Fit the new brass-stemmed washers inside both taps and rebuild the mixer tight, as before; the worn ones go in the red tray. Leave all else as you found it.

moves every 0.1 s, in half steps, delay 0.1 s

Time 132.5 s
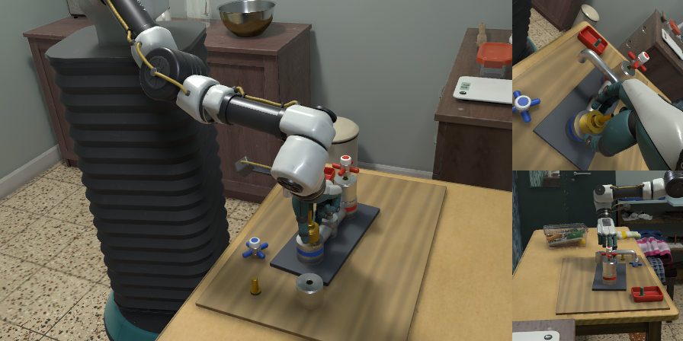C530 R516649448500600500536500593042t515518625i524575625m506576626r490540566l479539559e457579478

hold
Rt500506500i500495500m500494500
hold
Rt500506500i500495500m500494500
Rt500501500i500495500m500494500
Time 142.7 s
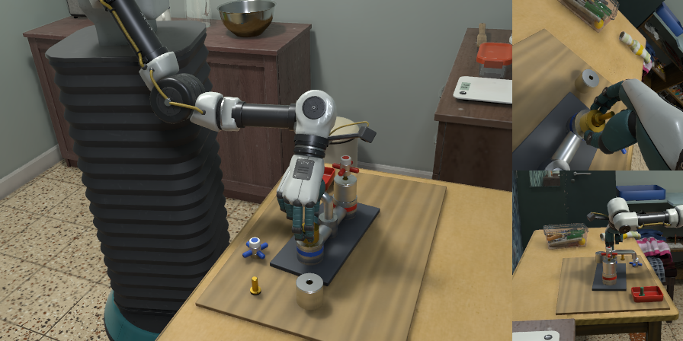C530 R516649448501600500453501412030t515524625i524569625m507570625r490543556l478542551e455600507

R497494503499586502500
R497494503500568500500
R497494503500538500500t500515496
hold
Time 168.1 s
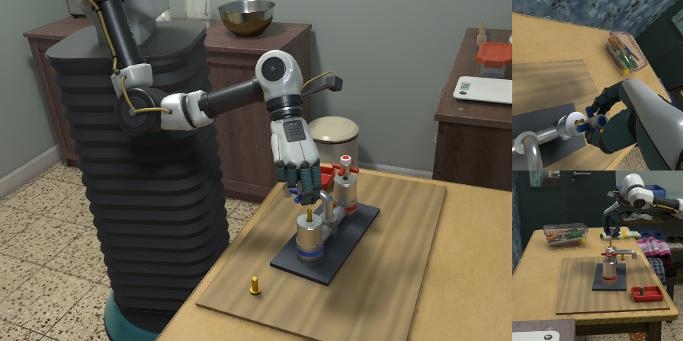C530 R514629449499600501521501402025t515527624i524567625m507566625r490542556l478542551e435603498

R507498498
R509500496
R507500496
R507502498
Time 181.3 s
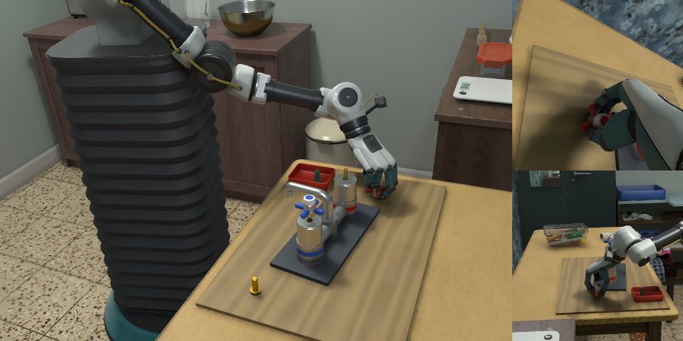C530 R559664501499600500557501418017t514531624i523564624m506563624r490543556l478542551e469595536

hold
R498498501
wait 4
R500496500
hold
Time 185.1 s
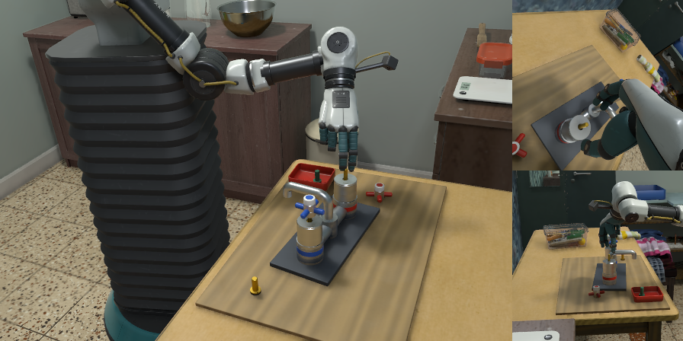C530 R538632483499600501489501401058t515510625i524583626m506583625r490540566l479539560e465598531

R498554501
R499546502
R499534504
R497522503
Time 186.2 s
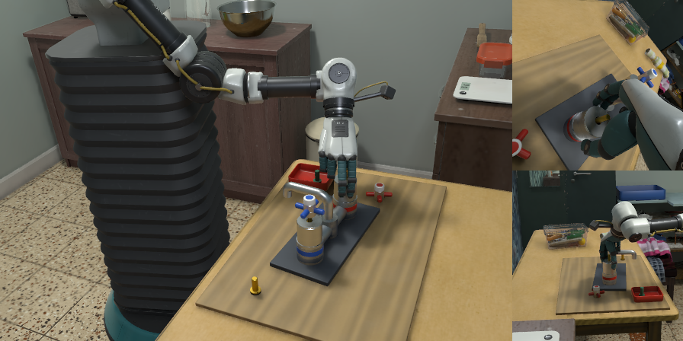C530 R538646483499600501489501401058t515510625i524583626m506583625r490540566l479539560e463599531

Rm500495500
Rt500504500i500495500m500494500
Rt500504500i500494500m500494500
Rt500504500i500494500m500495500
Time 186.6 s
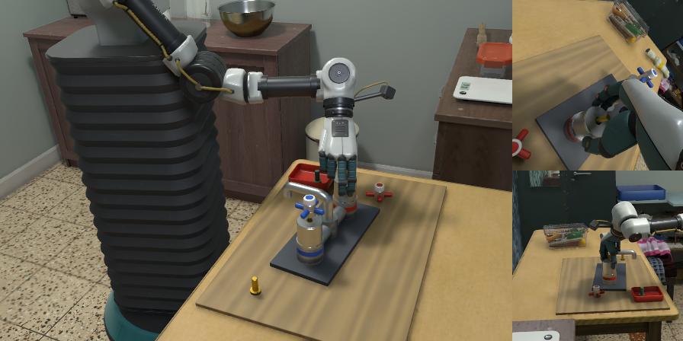C530 R538646483499600501489501401047t515515625i524578626m506577626r490540566l479539560e463599531

Rt500499500i500494500m500499500
Rt500504499i500498499m500497499
Rt501511498i499496499m500495498r500501498l500501498
Rt501517497i499495498m500493497r500500497l501500497
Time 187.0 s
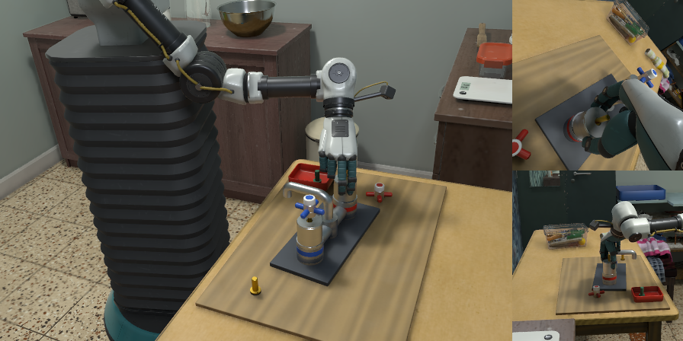C530 R538646483499600501489501401043t515515625i524573626m506574626r490540566l479539560e464599531

R499492502i499494499m500493498r500500497l501500497
R499484502t501516498i499492499m500492498r500500497l501500497
R499470502t501515498r500500497
R498460501r500500497l500500498
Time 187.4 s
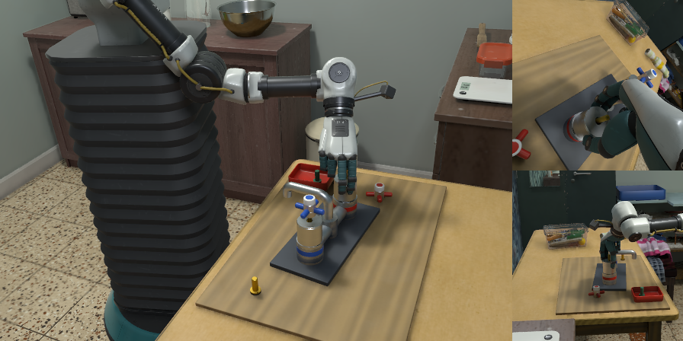C530 R538646483499600501489501401041t515517624i524573625m506573625r490540562l479539556e464599531

R498452501500496500500r500500497l500500498
R499448502500490500500
R499444502500484500500r500501497l500501498
R497446503500482500500
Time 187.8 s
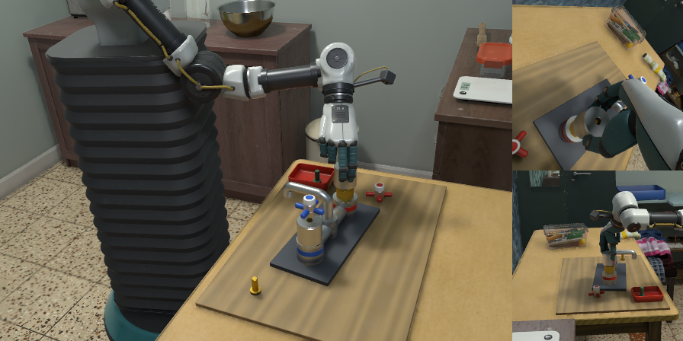C530 R538637483499600501492501400041t515517624i524573626m506573625r490540559l479540554e464599531

R501448496498480499500
R507452483498480499500r499501499l500501499
R519468457500480500500
R530500432500482500500
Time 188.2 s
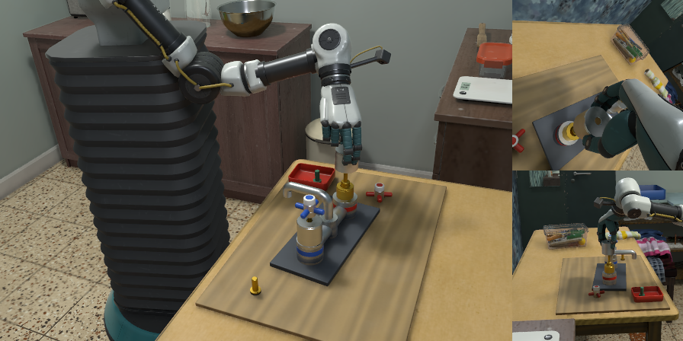C530 R539627482499600500506500400041t515517624i524573626m506573625r490541557l479541552e463599530

R537528415500482500500r500502499l500501499
R540544414500482500500
R534556425500480500500
R526574439499480498500
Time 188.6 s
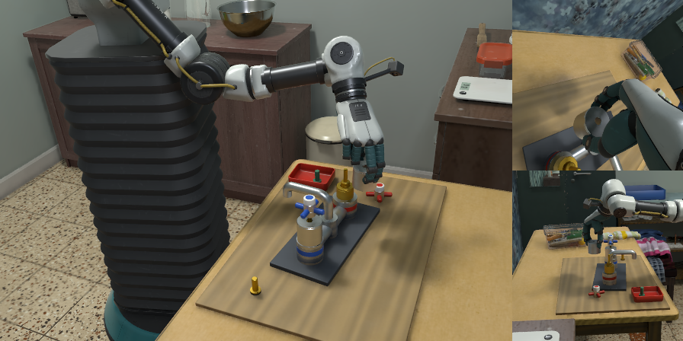C530 R546632466499600501520501402041t515517624i524573626m506573625r490543556l478542551e467595518

R515584463499482498500
R506586485499482498500
R501570498499482498500
R497554503498486499500
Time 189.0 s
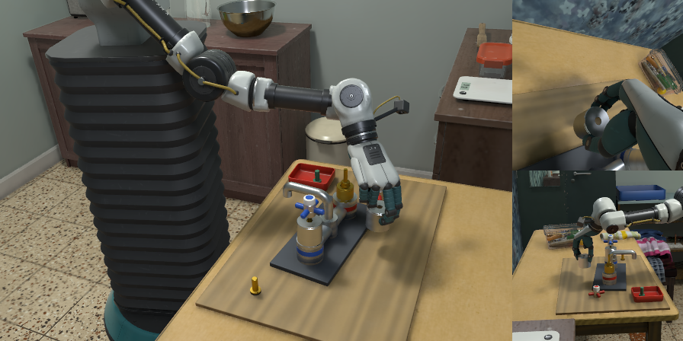C530 R551649456499600501533501406041t515517624i524573626m506573625r490543556l478542551e469591512

R499536504500492500500
R501522504501496498500
R499514504
R497508503
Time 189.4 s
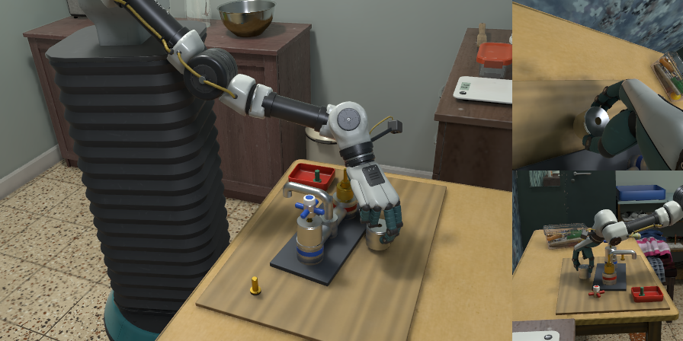C530 R551658456499600500540501408041t515517624i524573626m506573625r490543556l478542551e470591512

R498502501
hold
hold
hold
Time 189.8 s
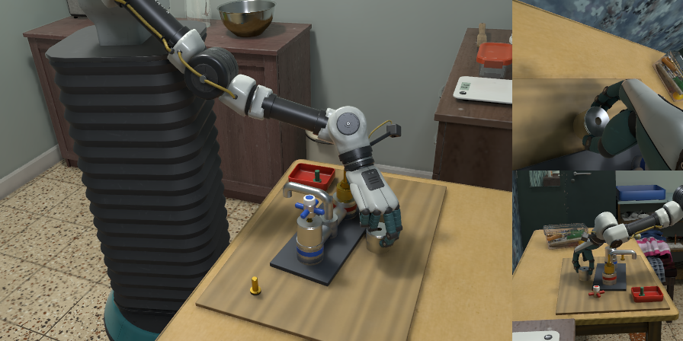C530 R551660456499600500540501408041t515517624i524573626m506573625r490543556l478542551e470590512

Rt500508499i500496499m500496499
Rt501500500i500500501m500499500
R497494503t500498500i500502500m500502500
R497492503t500496500i500504500m500504500
R499484504t500492500i500511499m500510500r500499502l500499501
R499472502t500494500i500509500r500496504l501497503
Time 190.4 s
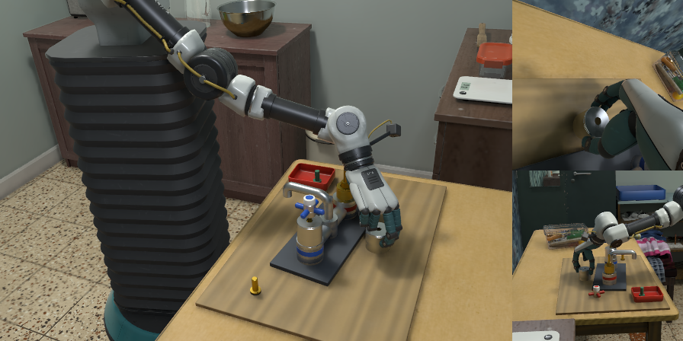C530 R550660456499600500540501408046t515514625i524575626m506575625r490543556l478542551e470591512

R498456501500504500500t500498500m500505500r500499505l500499504
R498446501500512500500i500501500r500499503l500499503
R496434505500520500500r500501504l501499505
R495426511500528500500
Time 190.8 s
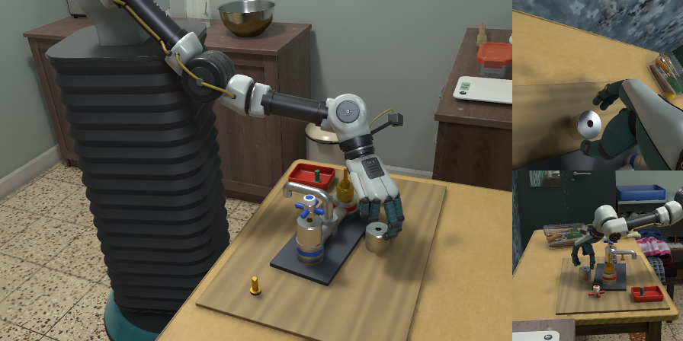C530 R550652456499600500536501407059t515510625i524584626m506583626r490541561l478540554e469592512

R488428526500532500500r500501503l501500504
R481436543499534502500r500500502l500500502
R473450559499536502500
R470460566500536500500r500499501
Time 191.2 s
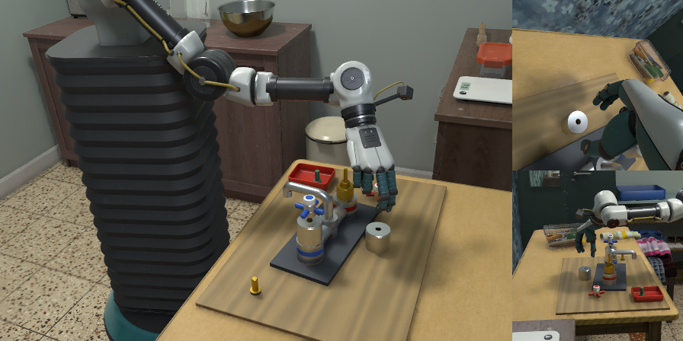C530 R548639461499600501515501401059t515510625i524584626m506583626r490542564l479539559e469592516

R467470570500534500500r500499501
R468476568499534502500
R472480561499534502500
R477484552499532502500
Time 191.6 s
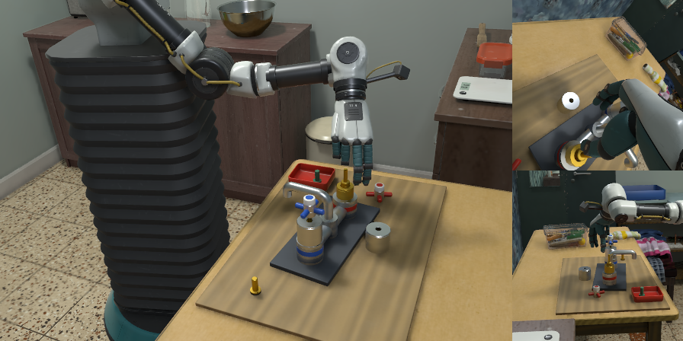C530 R542632474500600500490500401059t515510625i524584626m506583626r490540566l478539559e469595525

R482488541502524501500
R487490532502516501500
R491492516
hold
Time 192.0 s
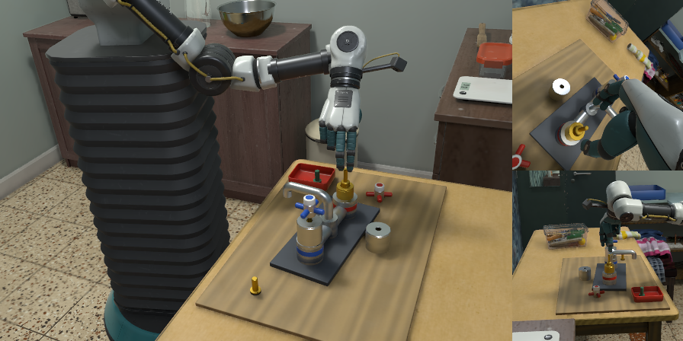C530 R538630483500600501472501404059t515510625i524584626m506583626r490540566l478539559e469594530

hold
R498498501500502500500
hold
R499496504
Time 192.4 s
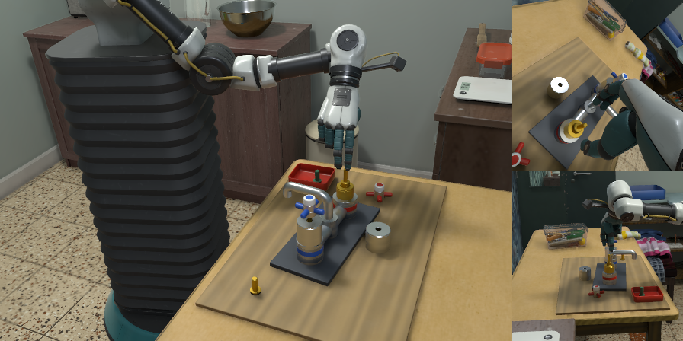C530 R538630483499600501471501404059t515510625i524584626m506583626r490540566l478539559e470594530

hold
hold
R498502501500506500500t500505500i500495500m500495500
R498510501500512500500
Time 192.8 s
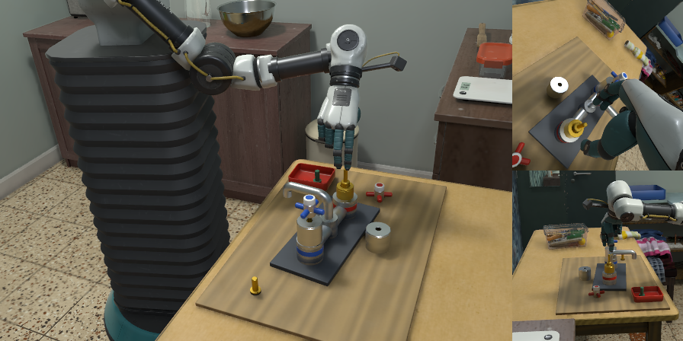C530 R538630484499600501470501405059t515510625i524584626m506583626r490540566l478539559e470594531

R499516502498524499500i500495500m500495500
R499520502498532499500t500501500i500499500m500499500
R499526502500536500500t500505499i500497499m500497499r500500499l500500499
R499532502500536500500t500503500i500498500m500499500r500500501l501500500
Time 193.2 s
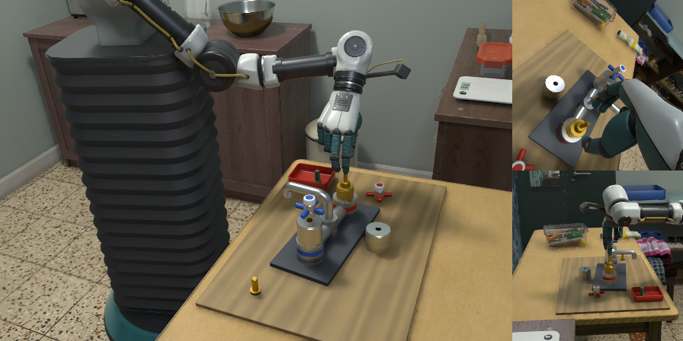C530 R538633484500600501456500410049t515514625i524578626m506578626r490540566l478539559e473592530

R499538504500534500500t500504500i500497500m500497500r499500500
R497538503500530500500t500499500i500500501m500500501r500500501
R496538501500520500500t500499500m500501500
R498534501500510500500i500501500m500501500
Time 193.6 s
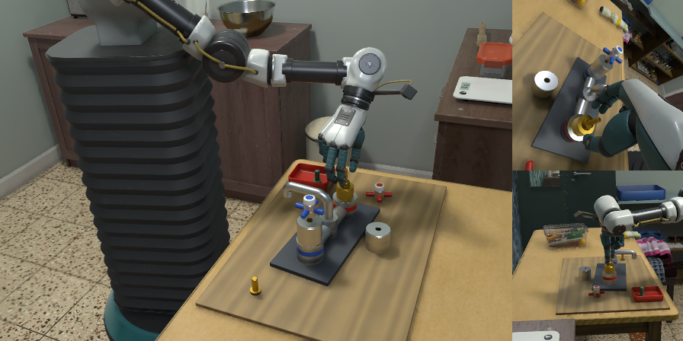C530 R538642484499600501435500424043t515518624i524576626m506576626r490540566l479539559e478586528

R498530501
R498520501
R498510501
R499500502
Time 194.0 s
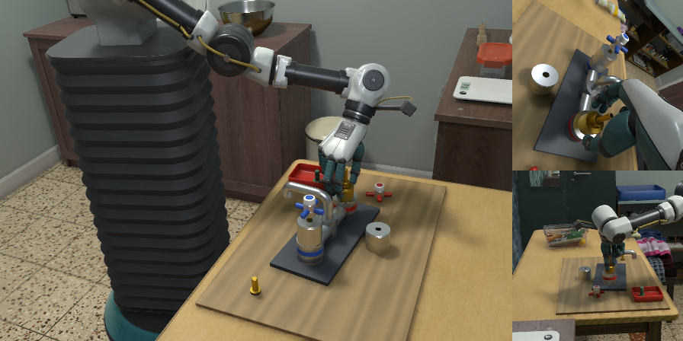C530 R538649484499600501432500427045t515517624i524577626m506577626r490540566l479539559e481583527

hold
hold
Rt500505500i500494500m500495500
hold
Rt500505500i500494500m500494500
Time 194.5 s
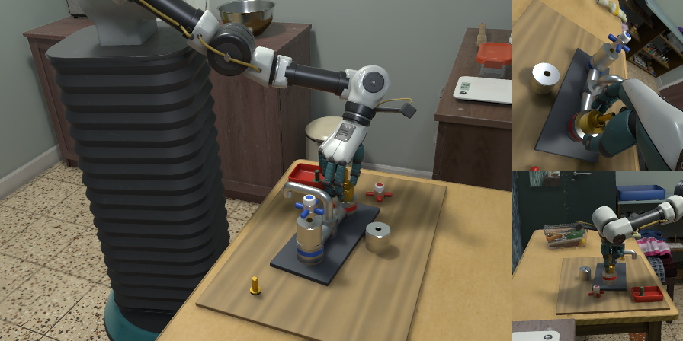C530 R538649484499600501432500427040t515519624i524574626m506574626r490540566l479539559e481583527

Rt500504500i500494500m500494500
Rt500504500i500494500m500494500
Rt500499500i500496500m500499500
Rt501513497i499493498m500494497r500500499l500500499
Rt502527492i498487496m500488495r500500497l500500498
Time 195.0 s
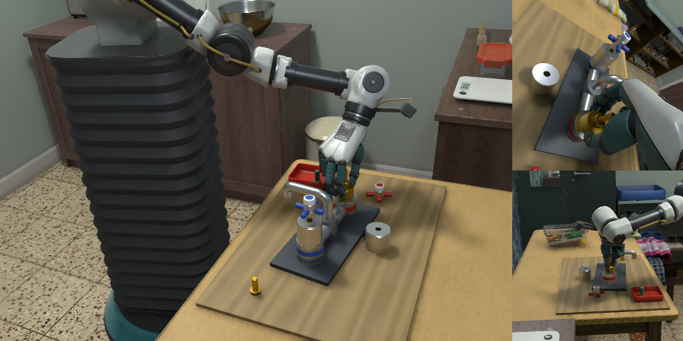C530 R538649483499600501432500427032t515521625i524568626m506569626r490540566l479539559e481583527

Rt503537486i497482494m499483493l501500497
R499496504r500500497
R499496504500492500500t503536486i497481493m500482493r500500497l501500497
R497496503500480500500r500500497
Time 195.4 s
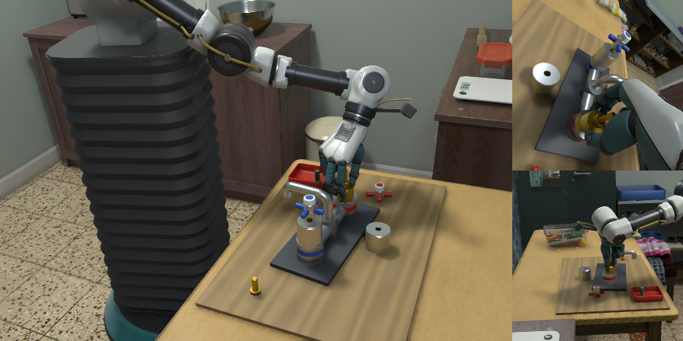C530 R538649484499600501432500426028t515525624i524567626m505568625r490540563l480539556e481583527

R498496501501462498500m500482493r500500497l500500498
R499496502501442498500r500500497l500500498
R501496502500422500500
R501496502500404500500t499536486r500501498l500501498
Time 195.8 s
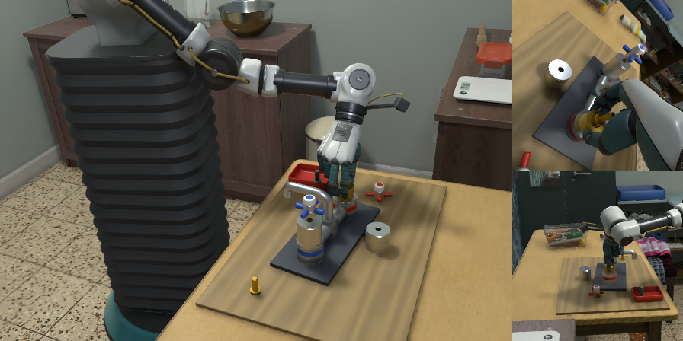C530 R538649484499600501459501409028t518524624i523567625m505567625r491540559l479539553e473591529

R499496502501394498500
R499496502499390498500
R497496503498392499500r499501499l500501499
R497496503500390500500
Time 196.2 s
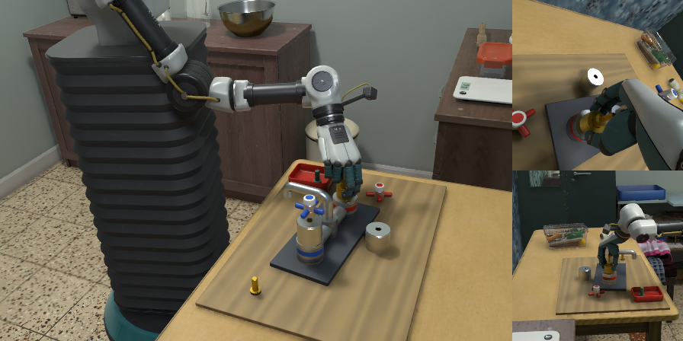C530 R538649484499600501533501406028t515524624i524567625m505568625r491541558l479540552e455604531

R498496501500392500500
R498496501500390500500r500501499l500501499
R498496501500390500500
R498496501500390500500
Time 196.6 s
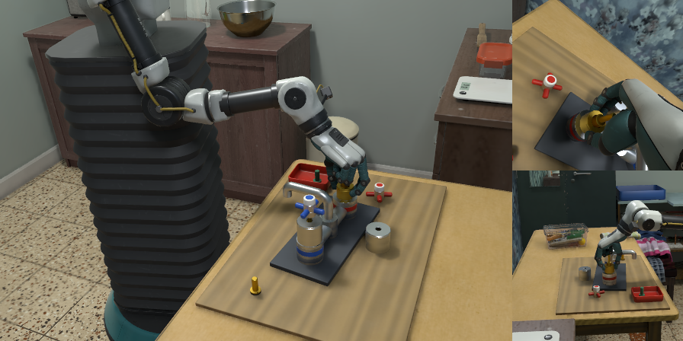C530 R538649484499600499590501456028t515524624i524567625m505568625r490542556l478541551e442609522

R498496501502390501500
R498496499502392501500
R498496499502392501500
R498496499502390501500
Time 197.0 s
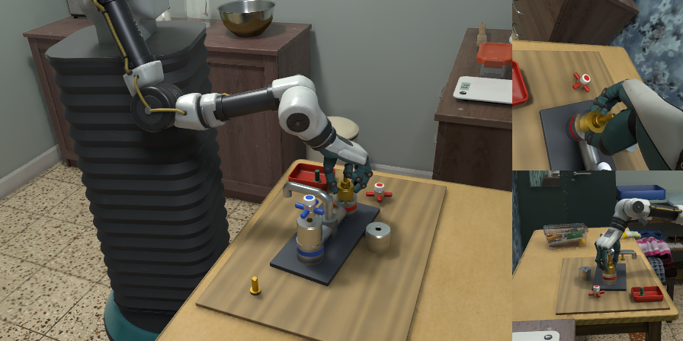C530 R538649484500600498595501532028t515524624i524567625m505568625r490542556l478542551e441605506

R498496499502394501500
R498496499502398501500
R501496498501406502500
R500496500501422502500
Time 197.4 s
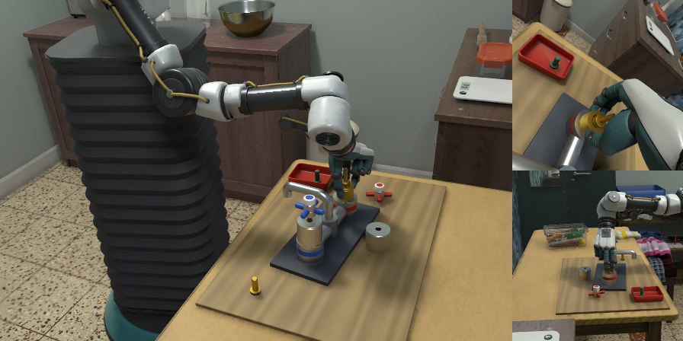C530 R538649484501600498547501588028t515524624i524567625m505568625r490542556l478542551e456594498

R500494500501436502500
R500494500501456502500
R499494502499478502500
hold
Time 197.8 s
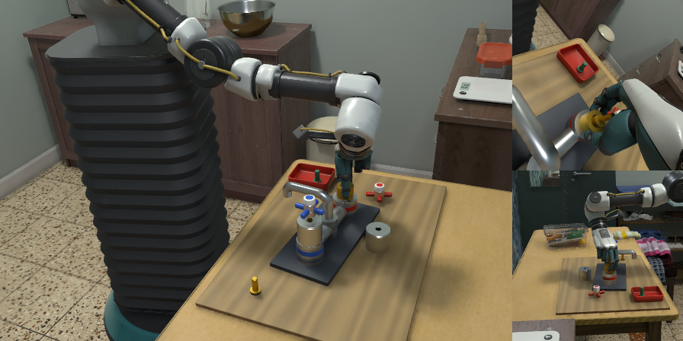C530 R538649484501600500509500600028t516524624i524567625m506567625r490542556l478542551e474580499

hold
R498496501500500500500
hold
R499496502
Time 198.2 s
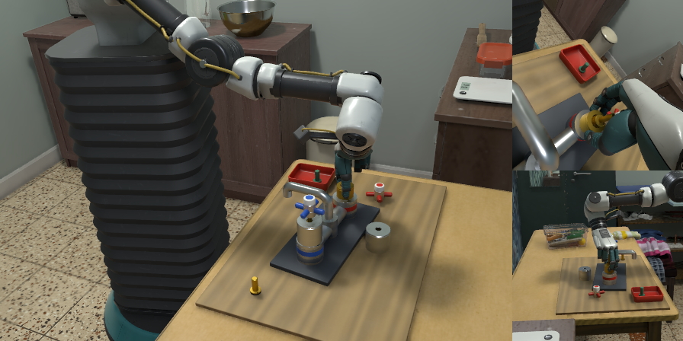C530 R538649484502600499507501600028t516524624i524567625m506567625r490542556l478542551e475580499

hold
Rt501529490i498484495m500486494r500501500
R499496502499504502500t500512497i499494498m500495498
R500494500501506502500t500499500i500501500m500501500r500499500
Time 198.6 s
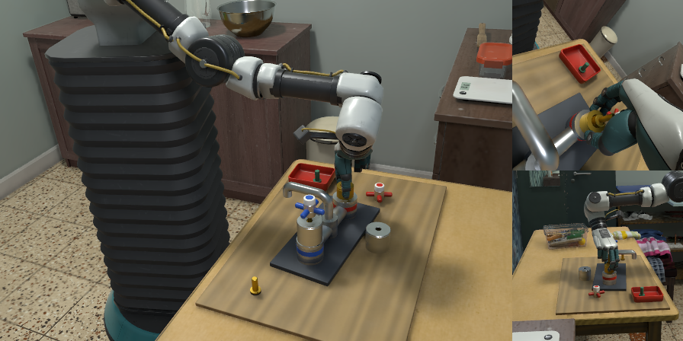C530 R538649484502600499507501600028t516524624i525567625m506568625r490543556l478542551e475580499

R500494500502510501500t500497500i499503500m500503500r500499500
R499494502500516500500t500495500i499504500m500504500
R498496501499534502500t499493500i499507500m500507500r500499502l500500503
R495496503501554502500t499496500i499506500m500505500r500499506l500499503
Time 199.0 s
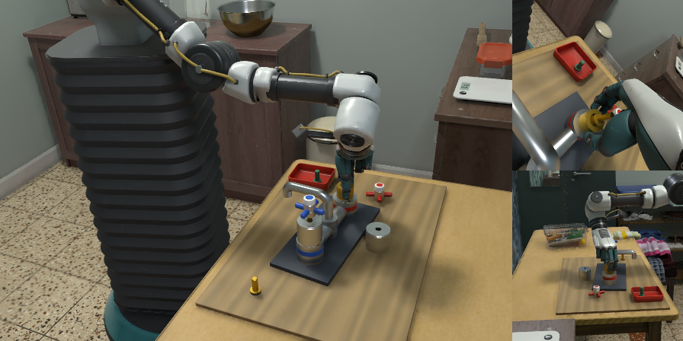C530 R539649484501600499517501599037t516520624i524572625m506572625r490542556l478542551e472582499

R495496503502574501500t499499500i500503500r500500505l501498506
R495496503500590500500i500499500m501500500r500499503l500499503
R497496503500600500500t500501500r500500502
R499496504501602498500r500500502l500500502
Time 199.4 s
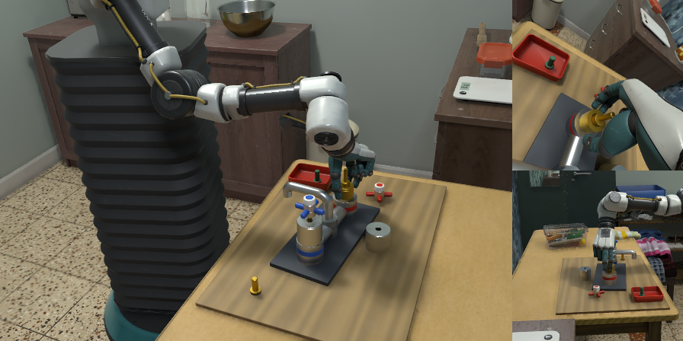C530 R538649483499600499567501574043t515518624i524576625m506576625r490541562l478540556e455595498

R501496504501604498500r500500502
R501496504500604500500r500500502
R501496502498606499500r500500502l500500502
R499496502498608499500
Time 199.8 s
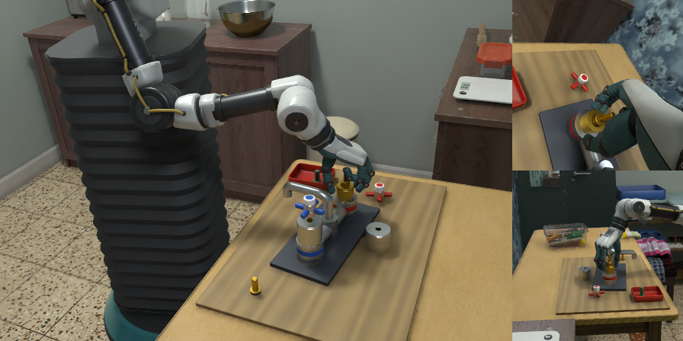C530 R538649484499600500600501508042t515518624i524575625m507575625r490541564l478540558e441605506

R499498502498610501500
R501498502499612502500l501499501
R501498502499612502500r500499501
R501498502498612501500
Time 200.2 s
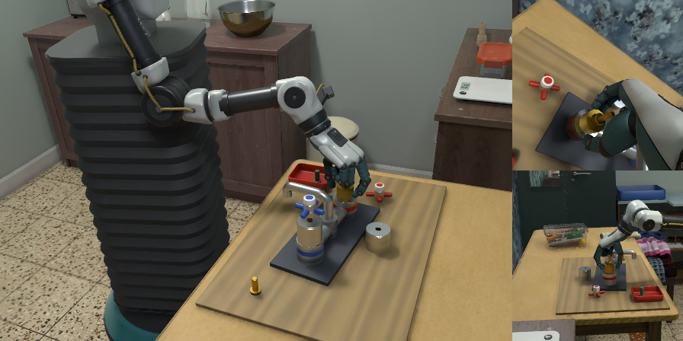C530 R538649484499600501576501435042t515518624i524575625m507575625r490541565l479539560e442609523

R501496502498612501500
R501496502499614502500
R501496502499612504500
R499496502499610504500
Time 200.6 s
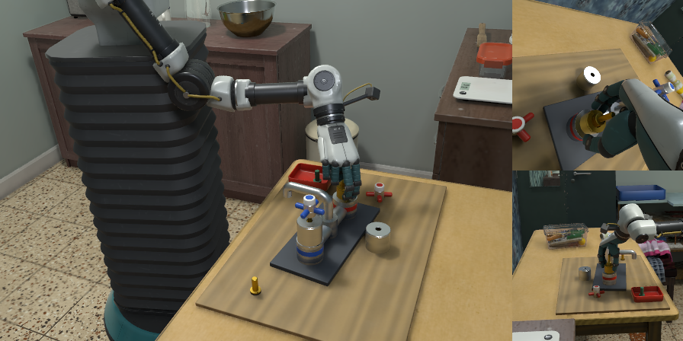C530 R538649484501600502506502400042t515518624i524575625m507575625r490540566l479539560e456603531

R499494502499606504500
R499494502499594502500
R498492501499570502500
R495492503500536500500
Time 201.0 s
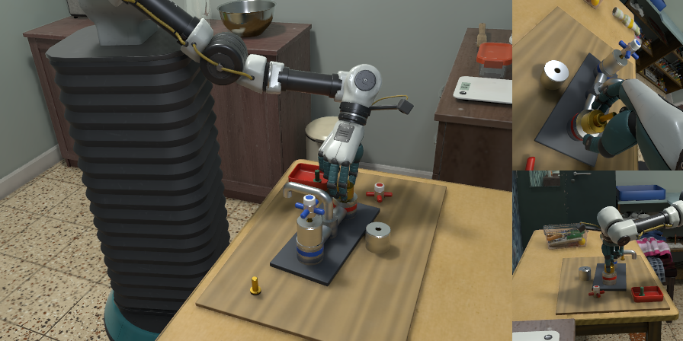C530 R538649484500600501439501420042t515518624i524575625m507575625r490540566l479539560e476588528

R495494503500512500500
hold
hold
R499496502500496500500t500503500i500496500m500496500
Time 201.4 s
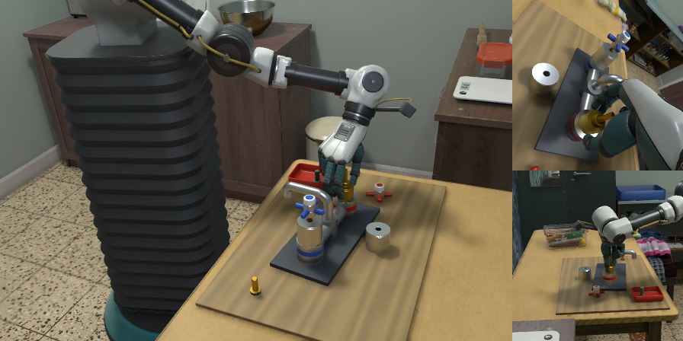C530 R538649484500600501432501427042t515518624i524575625m507575625r490540566l479539560e481583527

R499496502500494500500t500505500i500495500m500495500
R499496502500490500500i500495500m500495500
R499496502500484500500t500504500i500495500m500495500
R499496502500462500500t500504500i500494500m500499500
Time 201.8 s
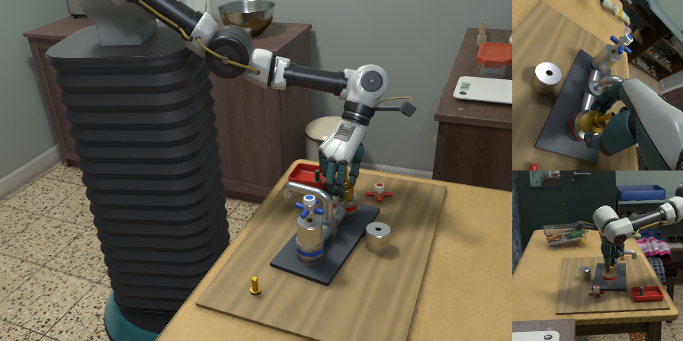C530 R538649484500600501436501423033t515522624i524570626m507571625r490540566l479539560e480584527

R499496504500438500500t500501500i500499500m500499500
R499496504501412498500t501507499i499497499m500496499r500501498l500500498
R499496504501398498500t501512497i499494498m500493497r500500497
R497496503498392499500t501513497i499493498m499492497r500500497l501500497
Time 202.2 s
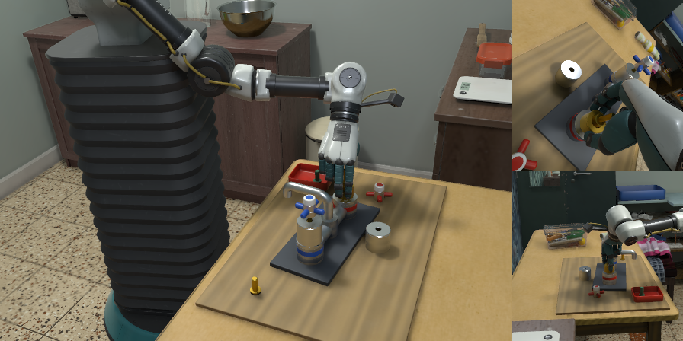C530 R538649484499600502480502402031t515523624i524569626m507570626r490540565l479539559e468595530

R498496501498388499500t500514497i499491498m499491497r500500497
R498496501500390500500m500492498r500500497l501501497
R498496501500388500500r500500497
R498496501501388498500r500500497l500500498
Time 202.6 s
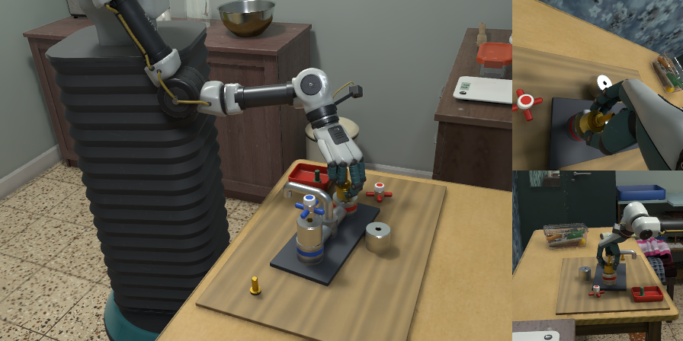C530 R538649484498600500556501417030t516524624i524568626m506569625r491540561l479539556e450606529

R498496501501390498500r500500497l500500498
R499496502501388498500
R499496502500390500500r499501498l500501498
R499496502502392501500
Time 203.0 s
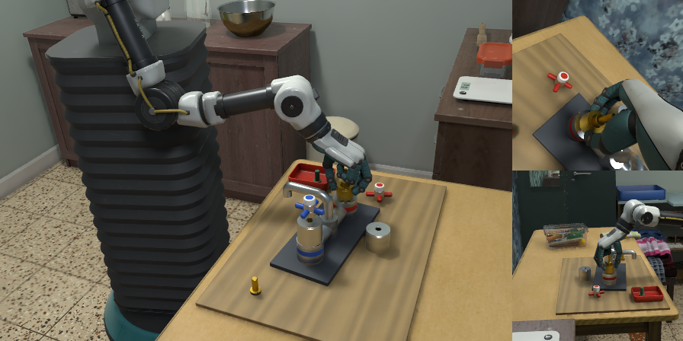C530 R538649484499600499598501482030t516524624i524568626m506569625r491540558l479540553e440608516

R499496502502394501500
R498496499502394501500r500501499l500501499
R498496499502394501500
R500496500502398501500
